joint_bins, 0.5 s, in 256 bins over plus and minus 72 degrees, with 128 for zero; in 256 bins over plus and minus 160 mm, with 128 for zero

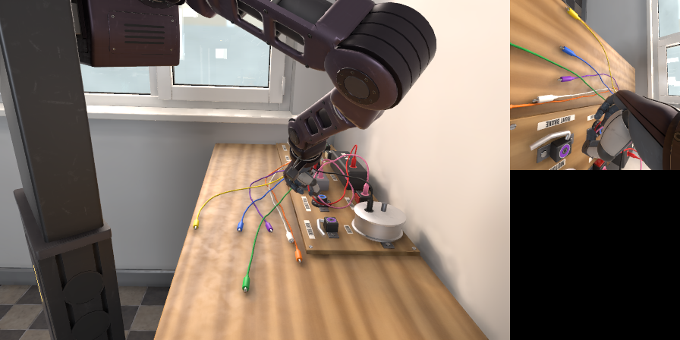R joints 37 67 -86 120 24 -32 -21, 360 -193 98, 49 -23 -84, 6 97 -23, 11, tips 14 23 91, 14 56 92, 5 37 63, -8 34 55, -18 33 50. Torso joints 818. Base. Camera -185 -641 420, 60 71 -36, 77 -64 3

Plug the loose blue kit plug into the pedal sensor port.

156 93 105 104 218 93 71 34 128 128 128 128 128 128 128 128 128 128 128 128 128 128 128 128 128 128 128
